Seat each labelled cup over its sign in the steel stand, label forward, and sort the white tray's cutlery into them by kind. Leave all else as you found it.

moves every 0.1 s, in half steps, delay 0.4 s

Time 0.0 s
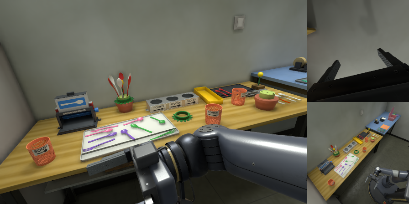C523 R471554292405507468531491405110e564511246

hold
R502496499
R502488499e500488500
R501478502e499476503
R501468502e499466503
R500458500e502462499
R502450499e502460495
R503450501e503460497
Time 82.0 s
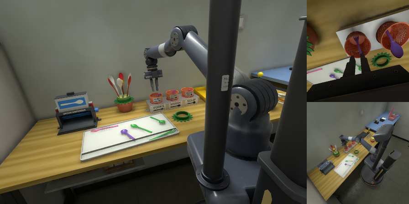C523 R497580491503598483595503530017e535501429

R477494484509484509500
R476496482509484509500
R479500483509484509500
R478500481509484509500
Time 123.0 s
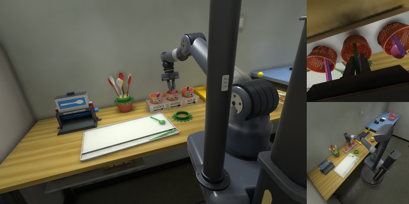C523 R527589500508595470597500526018e547508439

R486490465519494509500
R486498469518494510500
R485498467516492510500
R486500465518492510500
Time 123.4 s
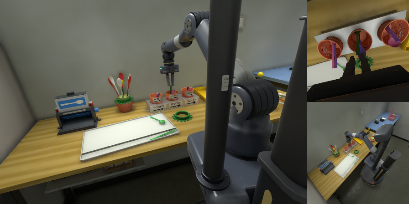C523 R523576494500599490595503531018e550487424

R486502465519494509500
R483502464519494509500
R483502462520492511500
R479506455526490513500
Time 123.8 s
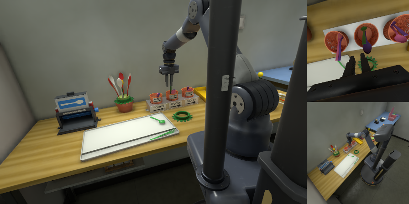C523 R520576487493600502593505537018e551478414

R475510445533488514500
R473514442534488513500
R473518442534488513500
R479518455526490510500
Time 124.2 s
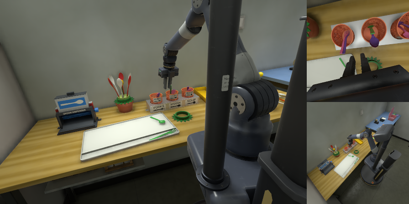C523 R516577479485597518590506543018e553471403

R484518465521492508500
R487520471519494507500
R488524468517494508500
R480540456522490510500
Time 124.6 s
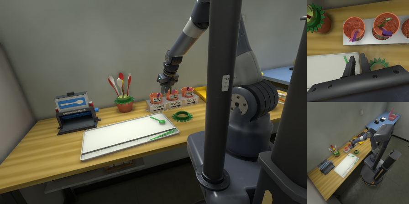C523 R510581468475590537586503551018e554467395

R475556445526486513500
R473566446523486516500
R477564455518488516500
R486550469510492513500
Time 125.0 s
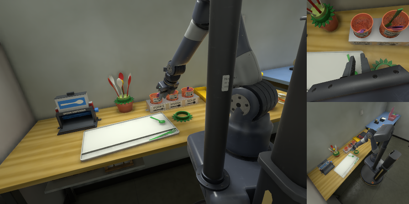C523 R506586460467580550583499556018e549468394

R494532483504496509500
R499514492502498505500
hold
hold
